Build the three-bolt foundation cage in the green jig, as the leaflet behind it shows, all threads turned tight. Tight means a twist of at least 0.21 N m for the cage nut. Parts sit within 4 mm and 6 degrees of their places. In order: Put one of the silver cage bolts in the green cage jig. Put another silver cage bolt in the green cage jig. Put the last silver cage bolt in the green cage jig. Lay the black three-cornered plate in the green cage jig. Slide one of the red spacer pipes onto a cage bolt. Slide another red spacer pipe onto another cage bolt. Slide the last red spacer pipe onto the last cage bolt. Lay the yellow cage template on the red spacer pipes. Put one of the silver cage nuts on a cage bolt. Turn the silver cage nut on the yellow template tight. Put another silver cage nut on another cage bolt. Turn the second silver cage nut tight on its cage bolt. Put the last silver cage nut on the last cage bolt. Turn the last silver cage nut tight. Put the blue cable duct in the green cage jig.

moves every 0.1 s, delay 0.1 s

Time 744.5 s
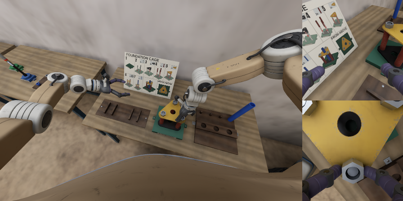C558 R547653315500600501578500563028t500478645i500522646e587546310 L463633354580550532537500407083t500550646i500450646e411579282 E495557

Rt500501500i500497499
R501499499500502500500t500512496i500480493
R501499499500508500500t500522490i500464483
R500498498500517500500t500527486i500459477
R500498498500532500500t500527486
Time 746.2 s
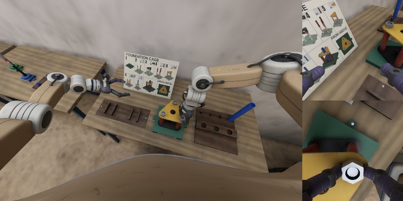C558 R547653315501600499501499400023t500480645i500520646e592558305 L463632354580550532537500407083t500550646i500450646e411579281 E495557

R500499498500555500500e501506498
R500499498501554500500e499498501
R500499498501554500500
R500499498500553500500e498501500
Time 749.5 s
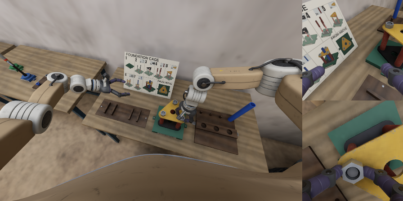C558 R547653315500600500433500574023t500480645i500520646e594561304 L463632354580550532537500407083t500550646i500450646e411579281 E495557

R500498499500508499500e497497502
R500498499500506500500
hold
hold
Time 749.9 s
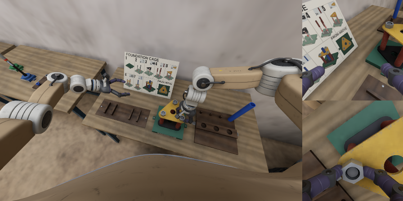C558 R547653315500600500439500579023t500480645i500520646e593560305 L463632354580550532537500407083t500550646i500450646e411579281 E495557

Rt500522490i500468485
Rt500508497i500488496
Rt500499500i500501500
Rt500497500i500503500
Rt500496500i500505500
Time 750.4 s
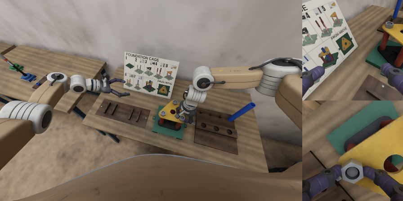C558 R547653315500600500440500580027t500478646i500521646e593560305 L463632354580550532537500407083t500550646i500450646e411579281 E495557

Rt500494500i500507500
hold
Ri500503500
hold
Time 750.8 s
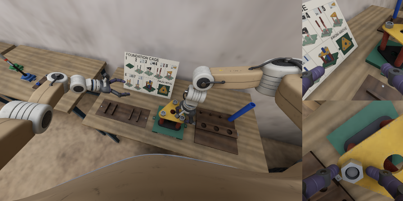C558 R547653316500600500440500580040t500471646i500528646e593560305 L463632354580550532537500407083t500550646i500450646e411579281 E495557

hold
R501487498e499488504
R503476498500502500500t500494500i500506500e505478505
R512474496499510503500e519479499
R523480493496519506500
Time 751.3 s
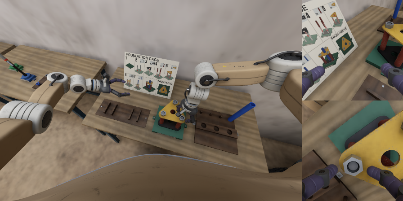C558 R549646315498600500445500583048t500467646i500532646e597554305 L464632354580550532537500407083t500550646i500450646e411579281 E495557

R534485490495527510500
R541488488495532512500
R543489487497534513500
R542489488498535514500
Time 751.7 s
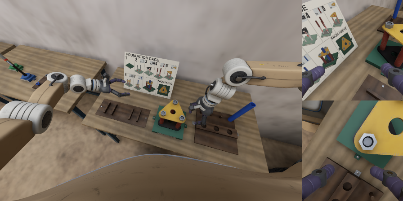C558 R561641311484599497478499598052t500465646i500534646e614552296 L463632354580550532537500407083t500550646i500450646e411579281 E495557

R541489487500535514500
R541490488502534514500
R541492489504534513500
R541493491505534513500
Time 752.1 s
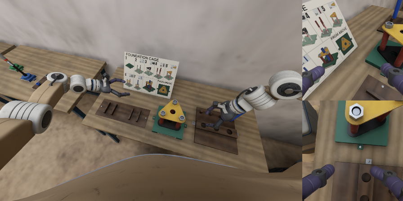C558 R580637307465593513534499594052t500465646i500534646e639546264 L463632354580550532537500407083t500550646i500450646e410579282 E495557

R540494494507535512500
R540496497508535512500
R539498499510534510500
R539500502511534509500
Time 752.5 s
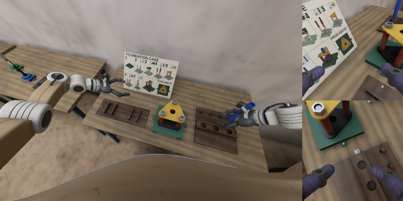C558 R594635307463585537571500571052t500465646i500534646e644540248 L463632355580550532537500407083t500550646i500450646e410579282 E495557

R539502505513535507500
R539504508513535506500
R538506510514535504500
R538507512515536502500
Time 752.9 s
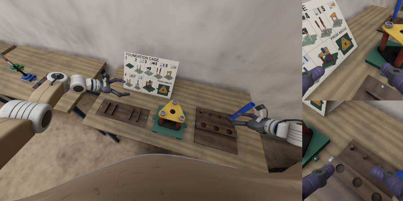C558 R614637312484572568597500522052t500465646i500534646e644538242 L463632355580550532537500407083t500550646i500450646e410579282 E495557

R537507513514535500500
R537508514514536499500
R535508515514536497500
R533509514513534495500e483549529
